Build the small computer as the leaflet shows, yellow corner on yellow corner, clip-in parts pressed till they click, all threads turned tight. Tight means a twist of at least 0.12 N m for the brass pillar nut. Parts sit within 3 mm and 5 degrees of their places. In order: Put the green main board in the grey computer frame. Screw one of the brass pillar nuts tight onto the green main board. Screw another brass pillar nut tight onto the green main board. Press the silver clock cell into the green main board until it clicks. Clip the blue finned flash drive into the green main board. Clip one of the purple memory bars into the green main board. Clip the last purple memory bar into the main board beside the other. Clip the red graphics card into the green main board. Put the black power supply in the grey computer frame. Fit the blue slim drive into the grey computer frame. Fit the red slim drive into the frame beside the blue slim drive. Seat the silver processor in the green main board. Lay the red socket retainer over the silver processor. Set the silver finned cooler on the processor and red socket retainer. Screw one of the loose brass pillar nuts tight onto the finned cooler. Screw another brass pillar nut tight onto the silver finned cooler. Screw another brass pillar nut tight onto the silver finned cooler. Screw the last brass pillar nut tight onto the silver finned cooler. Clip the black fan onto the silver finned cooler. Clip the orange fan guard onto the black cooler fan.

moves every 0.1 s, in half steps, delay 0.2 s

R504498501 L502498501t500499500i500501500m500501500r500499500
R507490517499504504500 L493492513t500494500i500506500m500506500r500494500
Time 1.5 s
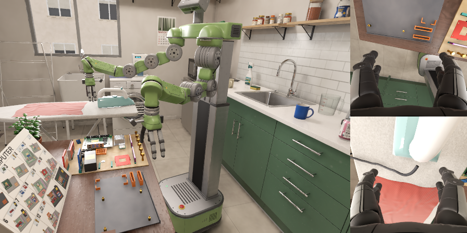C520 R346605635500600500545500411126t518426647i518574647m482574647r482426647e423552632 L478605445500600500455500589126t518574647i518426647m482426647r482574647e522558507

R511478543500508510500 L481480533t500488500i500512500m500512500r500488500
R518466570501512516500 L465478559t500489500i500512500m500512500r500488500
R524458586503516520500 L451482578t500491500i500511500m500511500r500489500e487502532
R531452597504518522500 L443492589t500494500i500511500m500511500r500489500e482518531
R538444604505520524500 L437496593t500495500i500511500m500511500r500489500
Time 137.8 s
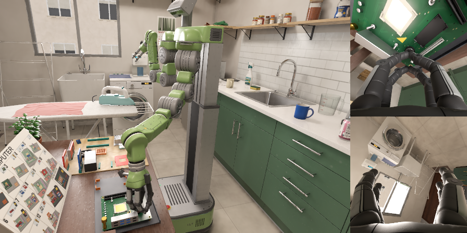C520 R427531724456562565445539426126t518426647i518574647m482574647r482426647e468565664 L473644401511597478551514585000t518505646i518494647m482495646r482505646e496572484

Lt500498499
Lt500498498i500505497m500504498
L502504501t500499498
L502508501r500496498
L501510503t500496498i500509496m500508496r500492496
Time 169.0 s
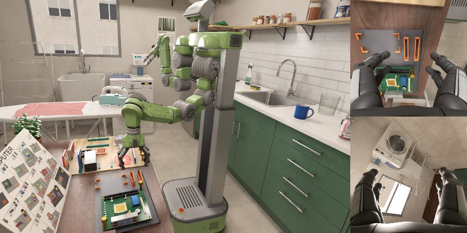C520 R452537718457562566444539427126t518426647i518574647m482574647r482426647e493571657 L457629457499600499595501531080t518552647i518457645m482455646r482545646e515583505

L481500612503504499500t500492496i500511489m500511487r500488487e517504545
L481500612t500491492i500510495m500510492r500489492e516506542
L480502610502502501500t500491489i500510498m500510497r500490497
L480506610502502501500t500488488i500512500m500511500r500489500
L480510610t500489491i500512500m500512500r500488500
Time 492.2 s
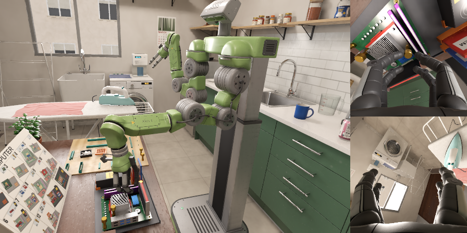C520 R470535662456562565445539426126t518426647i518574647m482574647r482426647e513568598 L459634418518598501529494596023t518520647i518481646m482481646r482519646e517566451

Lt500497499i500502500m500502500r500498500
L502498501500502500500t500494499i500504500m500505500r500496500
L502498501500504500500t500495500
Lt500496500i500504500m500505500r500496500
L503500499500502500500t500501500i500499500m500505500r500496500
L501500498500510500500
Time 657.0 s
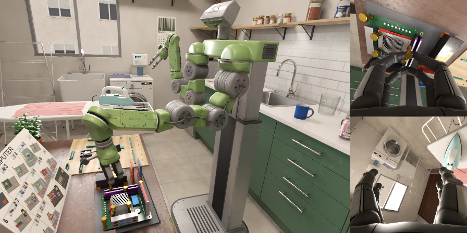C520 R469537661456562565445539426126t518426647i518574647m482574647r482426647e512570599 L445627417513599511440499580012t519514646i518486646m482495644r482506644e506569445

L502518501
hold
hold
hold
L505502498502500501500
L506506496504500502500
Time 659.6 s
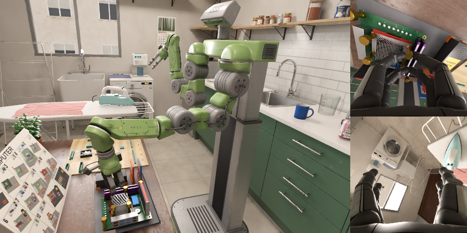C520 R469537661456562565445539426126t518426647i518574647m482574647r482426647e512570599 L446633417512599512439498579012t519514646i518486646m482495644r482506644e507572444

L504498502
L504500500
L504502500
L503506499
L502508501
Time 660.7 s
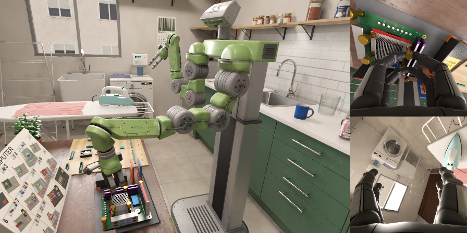C520 R469537661456562565445539426126t518426647i518574647m482574647r482426647e512570599 L446633417512599512439498579012t519514646i518486646m482495644r482506644e507573445

L499498497
L499496497
L499498497
L501500498
L503504499
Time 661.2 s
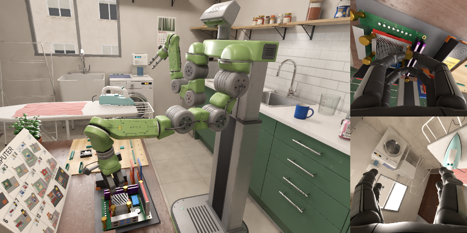C520 R469536661456562565445539426126t518426647i518574647m482574647r482426647e512570599 L445633417512598512439498579012t519514646i518486646m482495644r482506644e506572444

L503506499
L503506499
hold
hold
hold
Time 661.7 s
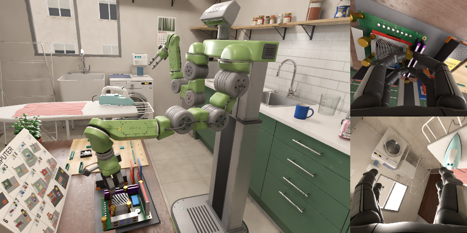C520 R469537661456562565445539426126t518426647i518574647m482574647r482426647e512570599 L445634417512598512439498580012t519514646i518487646m482495644r482506644e506572444

L503500493500548500500t500486494i500518493m500510495r500490495
L506500487500598500500t500487495i500516494m500509496r500491496e490522506
Re497502501 L505500485500622500500t500488495m500508496r500492496e491534509
Re499500497 L501500483500624500500i500515495r500493497e497540512
L497500483500626500500t499488496i501514495m500507497
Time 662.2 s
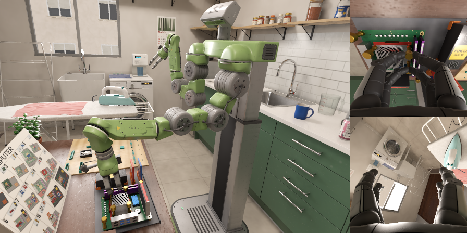C520 R469537661456562565445539426126t518426647i518574647m482574647r482426647e512570600 L446634415516599506478498598012t519515646i518487646m482494644r482506644e505574445

L496500485500624500500
L493500486500624500500t500488496i501513495r500493497
L490502489499624502500t500488495m500506497
L489500490497624501500r500494497
L487500494497624501500
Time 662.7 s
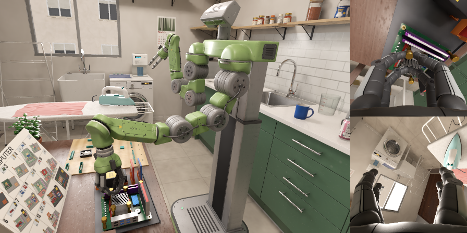C520 R469537661456562565445539426126t518426647i518574647m482574647r482426647e512570599 L444634411512599489578497563012t519515647i518487647m482494644r482506644e506584448

Re498498499 L486502498498624499500e515542505
L487502500500624500500e516536503
Re498502499 L488500503500624500500e516532499
L490500506500624500500
L491500509500624500500
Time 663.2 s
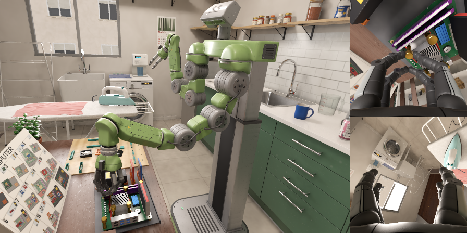C520 R469537661456562565445539426126t518426647i518574647m482574647r482426647e512570599 L440634411493599484586498448012t519515647i518486647m482494644r482506644e511596450

L495500511499624502500
L497500512499624502500
L500500513500624500500
L503500512500624500500
L506500512502624501500
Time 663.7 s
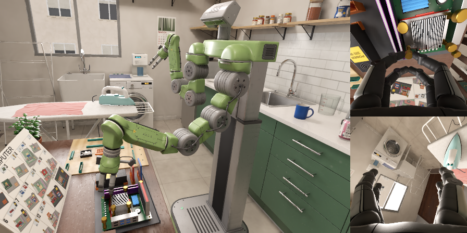C520 R469537661456562565445539426126t518426647i518574647m482574647r482426647e512570599 L438634415483598498492497400012t519514646i518486647m482494644r482506644e513599448

L510500511502624501500
L514500509500624500500
L515500505500624500500
L516500503500624500500
L516500499500624500500
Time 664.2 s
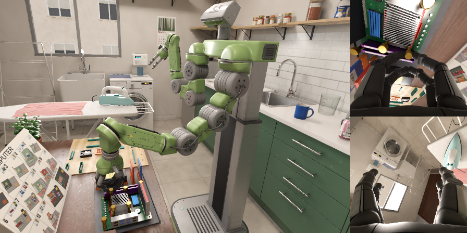C520 R469537661456562565445539426126t518426647i518574647m482574647r482426647e512570599 L440634418491599515407497462012t519514646i518486647m482494644r482506644e510596444

L515500496500616500500
L511500496500574500500
hold
L503500499502504501500
hold
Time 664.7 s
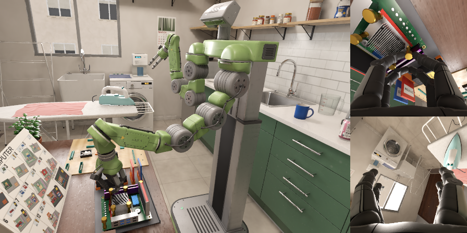C520 R469537661456562565445539426126t518426647i518574647m482574647r482426647e512570599 L443634418504599516408498538012t518514646i518486647m482494644r482506644e506592443

hold
L503494499500498500500t500493497i500511496m500505498r500495498
L503488499500490500500t500497499i500504499m500502499r500498499
L497488501500452500500t500501500i500499500m500499500r500501500
L490490502499410502500m500499500r500501500
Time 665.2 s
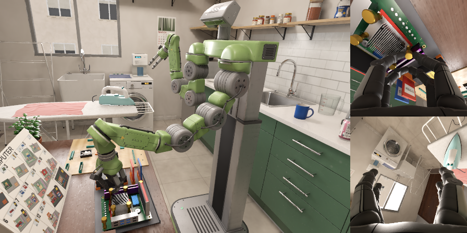C520 R469537661456562565445539426126t518426647i518574647m482574647r482426647e512570599 L443634418504598517407498536013t518515647i518486647m482494644r482506644e507592443

L488494501499388502500t500502500i500498500m500498500r500502500
L487498498500384500500t500503500i500498500m500498500r500502500
L488500497500384500500t500504500i500496500m500496500r500504500
L488500492500384500500t500502500
L491500491500386500500m500496501r500504501
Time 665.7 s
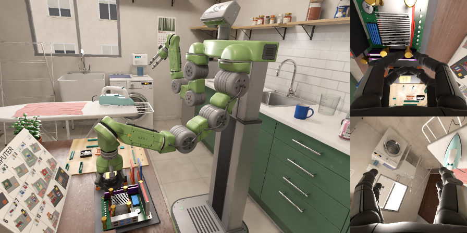C520 R469536661456562565445539426126t518426647i518574647m482574647r482426647e512570599 L440633418489599513415497447020t518518647i518482647m482491644r482509644e511594445

L494498488502386501500i500500499m500494502r500506502
L498500486500386500500m500494502r500506502
L501498485500384500500m500494501r500505501
L502498487499384502500m500496501r500504501
L506500487499384502500
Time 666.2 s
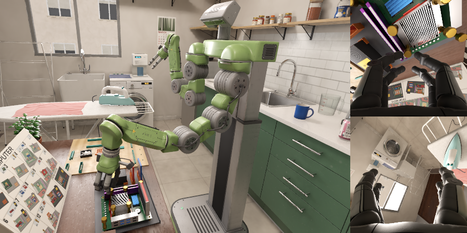C520 R469536661456562565445539426126t518426647i518574647m482574647r482426647e512570599 L438633414483599497502498400022t518519647i518481646m482484646r482516646e514596448

L509500486500384500500
L511498487500384500500
L511498490500384500500
L514498493500384500500e484478501
L517498497500384500500e479478497
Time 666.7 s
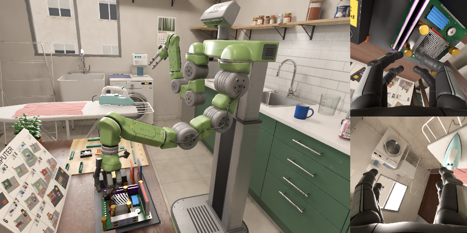C520 R469537661456562565445539426126t518426647i518574647m482574647r482426647e512570599 L439633411492598484582498442022t518519647i518481646m482481647r482519646e513593450

L516500499500384500500
L517500501502384501500
L516498503501384503500
L515498505500384500500
L513498511500384500500
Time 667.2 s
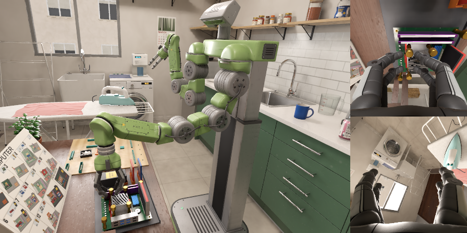C520 R469537661456562565445539426126t518426647i518574647m482574647r482426647e512570599 L443633410509599486591498541022t518519647i518481646m482481647r482519646e508585450

L509498513500384500500
L507498512500392500500
L505502507500430500500e496480489
L504508502e500502496
Le501506498
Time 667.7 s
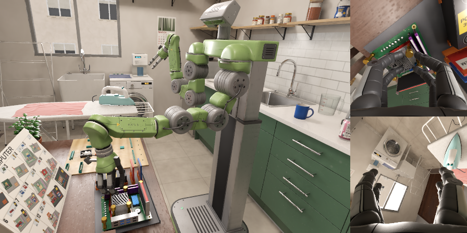C520 R469537661456562565445539426126t518426647i518574647m482574647r482426647e512570599 L446633414517598500513498599022t518519647i518481646m482481647r482519646e505573446

hold
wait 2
Lt500495500i500505500m500505500r500495500
hold
L503500499500502500500t500497500m500505500r500495500
L503500499500504500500t500501499i500505500m500505500r500495500
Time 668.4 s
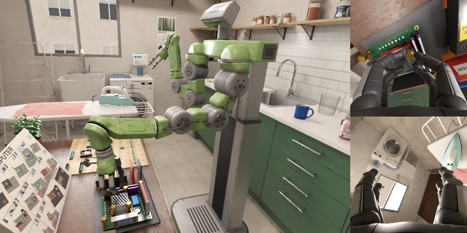C520 R469537661456562565445539426126t518426647i518574647m482574647r482426647e512570599 L446634414517599500512498599019t518517647i518483646m482483647r482517647e505574446

Lt500497499i500501500m500501500r500499500
L503500499500510500500t500493498i500506498m500506498r500495498
L501498494500548500500t500489497i500510496m500510496r500491496
L499498488500588500500t500489496i500513495m500511495r500489495
Re499500497 L495498487500610500500i500513494e507546512
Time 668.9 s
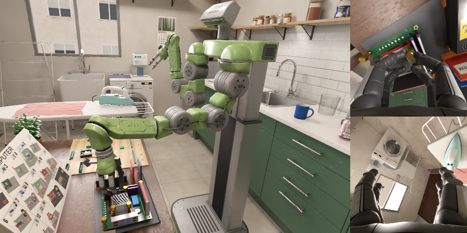C520 R469537661456562565445539426126t518426647i518574647m482574647r482426647e512570599 L446634414517598499516498599015t518516647i518486647m482488646r482512646e505574446

L493498488500616500500
L492498489500616500500
L488498492500616500500i500512495
L489498495499616502500
L488498497499614502500
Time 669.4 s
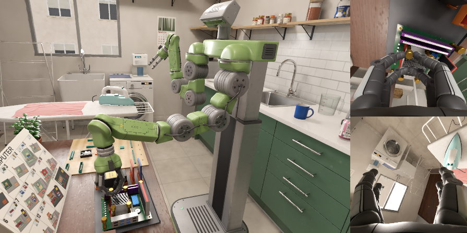C520 R469537661456562565445539426126t518426647i518574647m482574647r482426647e512570599 L443634411509599485592498538013t519515647i518486646m482494644r482507644e508586450

L489498499500614500500
L488498503500616500500
L488498506500616500500
Re496500498 L491498509500616500500e510524494
L493498510500616500500
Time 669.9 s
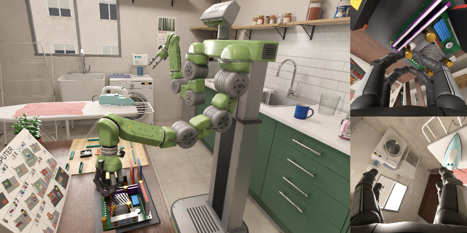C520 R469537661456562565445539426126t518426647i518574647m482574647r482426647e512570599 L439634411492598485580498440013t519514647i518485646m482494644r482507644e513593451

L497498512500616500500
L499498511502616501500
L501498512502616501500
L506498512502616501500
L507498512500616500500
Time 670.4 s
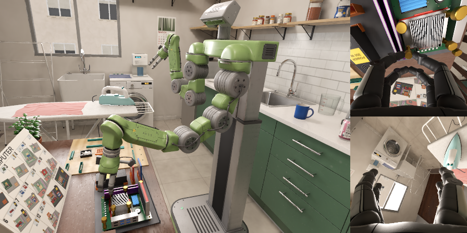C520 R469537661456562565445539426126t518426647i518574647m482574647r482426647e512570599 L438634415483598499490498401013t519514646i518485646m482494644r482507644e514596448

L511498510500616500500t500493497i501515494r500495498
L514498509500616500500
L515498505502616501500
L514496502502616501500
L515498501500616500500
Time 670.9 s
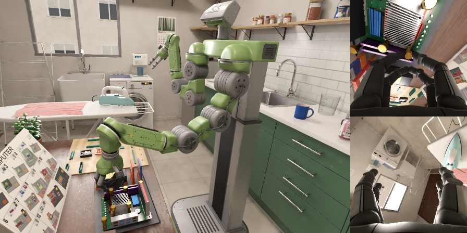C520 R469537661456562565445539426126t518426647i518574647m482574647r482426647e512570599 L440634418490599514409497458013t519514646i518485646m482494644r482507644e511593444

L514498498500608500500
L510498498500568500500
L505496498500526500500
hold
hold
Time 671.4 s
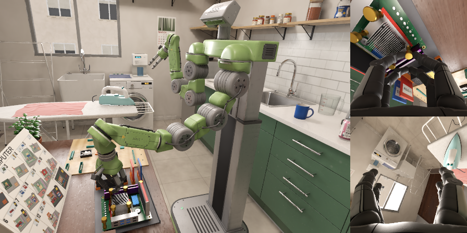C520 R469537661456562565445539426126t518426647i518574647m482574647r482426647e512570599 L443634418504598517407497537013t519514646i518486646m482494644r482507644e507590443

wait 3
L503496499
hold
hold
L503490499t500496499i501507498m500502499r500497499
L502486501499492502500t500499500i500499500m500501500r500499500
L496488503499452502500t500501500m500499500r500501500e506506501
L492496503500412500500t500502500i500498500m500498500r500502500e513514504
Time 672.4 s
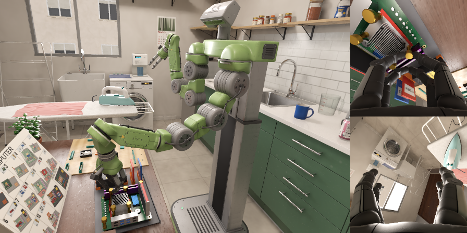C520 R469537661456562565445539426126t518426647i518574647m482574647r482426647e512570599 L443633418504598517407498537013t519515647i518486646m482494644r482507644e507590443

L488500501500390500500t500504500i500497500m500498500r500503500
L487500498502384501500t500503500i500496500m500497500r500503500
L489500495502384501500m500492501r500507501
L491498491500384500500m500491502r500508502
L492498489500384500500m500492502r500507502e513512515
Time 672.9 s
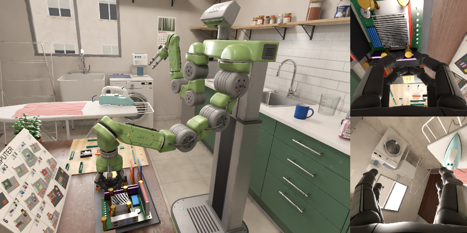C520 R469537661456562565445539426126t518426647i518574647m482574647r482426647e512570599 L440632418490598514410497456020t519518647i518483646m482491644r482510644e512593445

L493498488500384500500r500505502e509512513
L495500487500386500500m500497501e507508514
L500500487500386500500e502502514
L502500486500384500500r500501500e498500513
L505498485500384500500e493496510
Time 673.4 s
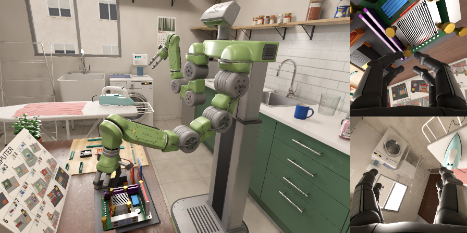C520 R469536661456562565445539426126t518426647i518574647m482574647r482426647e512570599 L438632414483598499492497400021t519519647i518481646m482482646r482518647e514595449

L508498488500384500500
L511498490500384500500
L513498491499384502500
L515498492499384502500
L516498494500384500500
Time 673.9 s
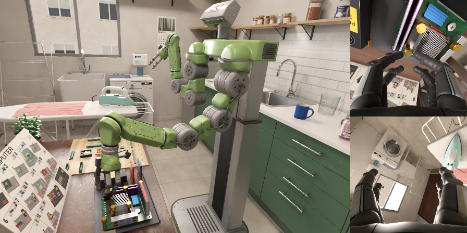C520 R469537661456562565445539426126t518426647i518574647m482574647r482426647e512570599 L439632411491599486575498434021t519519647i518481646m482481647r482519647e512593450

L516498499500384500500
L517500501500384500500
L516500503500384500500
L514498507502384501500
L513498511501384503500
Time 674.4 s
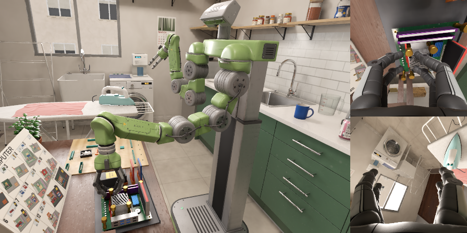C520 R469537661456562565445539426126t518426647i518574647m482574647r482426647e512570599 L444633410509598485591498541021t519519647i518481646m482481647r482519647e507582449

L512498512500384500500e489462486
L507498512500392500500
L505504507500430500500
L504508502
L502508501
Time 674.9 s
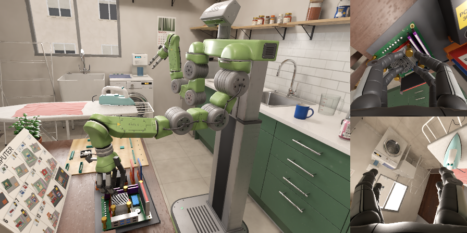C520 R469536661456562565445539426126t518426647i518574647m482574647r482426647e512570599 L446632413517598498523498597021t519519647i518481646m482481647r482519647e505574447

hold
L503500499500500500500
L503498499
hold
Lt500497500i500502500m500503500r500498500
L502500501t500495500i500504500m500505500r500495500
L503500499500502500500t500495500m500505500
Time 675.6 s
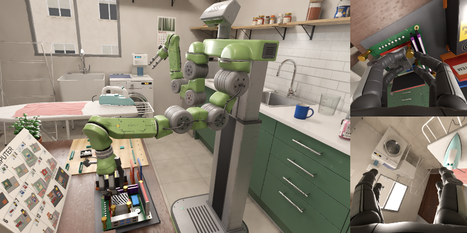C520 R469537661456562565445539426126t518426647i518574647m482574647r482426647e512570599 L446634414517598500511498599021t519518647i518481646m482481647r482519646e505573446

L503500499500504500500t500500499i500504500m500505500r500495500
Li500504500m500505500r500495500
L503500499500502500500i500504500
L502500496500510500500t500496499i500502499m500503499r500498499
L501500494499548502500t500492498i500507497m500506497r500494497
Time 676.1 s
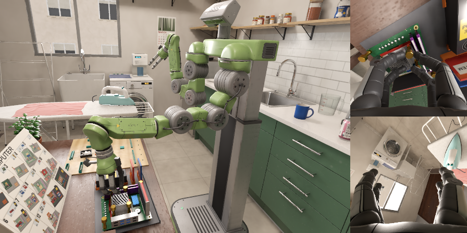C520 R469537661456562565445539426126t518426647i518574647m482574647r482426647e512570599 L446634414518598500513498599016t519518646i518486647m482489647r482512647e505573446

L498500490499588502500t500488497i500511495m500511495r500490495
L497498488500610500500t499489496m500510495
L493498488500616500500i500512495r500493497e510544511
Re498502499 L490500489500616500500e513548510
L491498491500616500500e514544509
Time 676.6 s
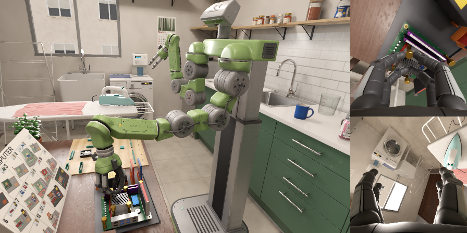C520 R469537662456562565445539426126t518426647i518574647m482574647r482426647e512570600 L444634411512599489576498565013t519515646i518486646m482495644r482507644e507581449

Re498500499 L489498495498616499500e516540508
L488498497498616499500
L489498499500614500500
L490498502500614500500
L491498505499616502500
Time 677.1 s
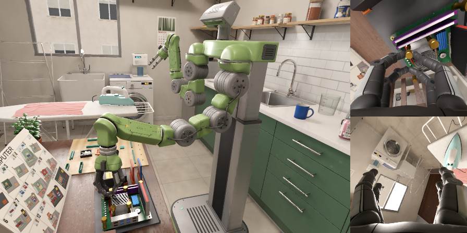C520 R469537662456562565445539426126t518426647i518574647m482574647r482426647e512570600 L440634411497599483595497468013t518515646i518486646m482495644r482507644e511591451

L492498507499616502500
L494498508500616500500
L496498509500616500500
L499498511500616500500
L501498512500616500500
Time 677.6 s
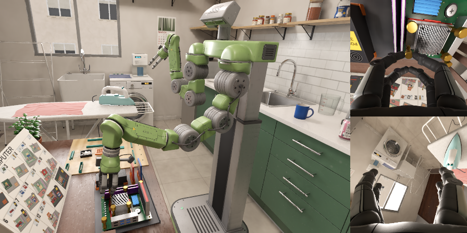C520 R469537661456562565445539426126t518426647i518574647m482574647r482426647e512570600 L438634413484598492531497405013t518514646i518485646m482495644r482507644e514595450

L504498511502616501500t500493497
L508498511502616501500
Re499500497 L511498510500616500500e484496483
L512498508500616500500i499515494
L513498504500616500500
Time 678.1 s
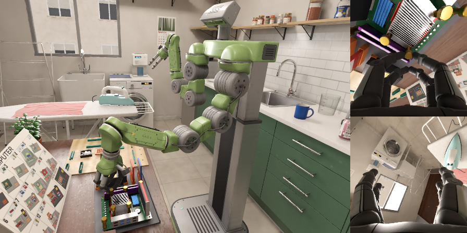C520 R469537661456562565445539426126t518426647i518574647m482574647r482426647e512570599 L439634417487599511427497432013t518514646i518485646m482495644r482507644e513595446

L514498502502616501500
L516498499500616500500
L514496498500608500500
L510498498500570500500
Lt500492497i499513494
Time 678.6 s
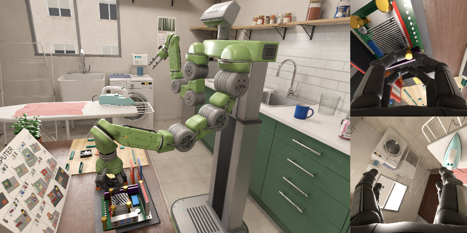C520 R469536661456562565445539426126t518426647i518574647m482574647r482426647e512570599 L443634418502599517404498526012t518515646i518486646m482495644r482507644e508591443

Li499513494
L502496501500500500500t500495498i499509496m500502499r500498499
Lt500497499i499505498m500499500r500501500
Li499506498
Lt500498499i499505498
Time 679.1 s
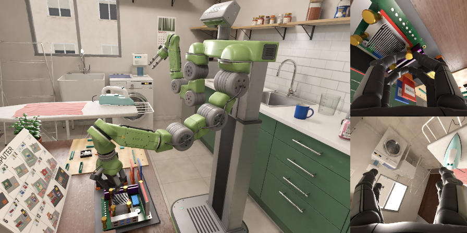C520 R469536661456562565445539426126t518426647i518574647m482574647r482426647e512570599 L443634418504598517408498538013t519515646i518486646m482493644r482508644e507590443

L503492499t500499500i500502500r500499500
L502488501499490502500t500501500i500500499
L496490503499452502500t500501500i500499500m500499500r500501500
L492496503500412500500t500502500i500498500m500498500r500502500
L488498501502388501500t500503500i500497500m500497500r500503500
L487500498502384501500i500497500m500497500r500503500
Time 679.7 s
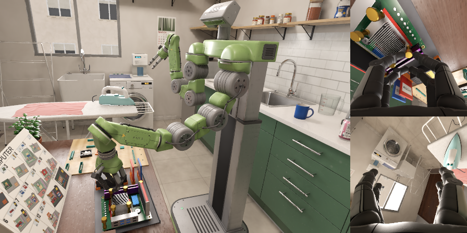C520 R469536661456562565445539426126t518426647i518574647m482574647r482426647e512570599 L442633418500599517401497517015t519516646i518485646m482493644r482508644e509590443

L489500495500384500500i500498500m500492501r500507501e519518511
L491498491500384500500m500492502r500507502e516516512
L492500489500384500500m500493502r500507502e515514514
L493498488502384501500m500495501e509510513
L497498488502386501500i500499501m500497501
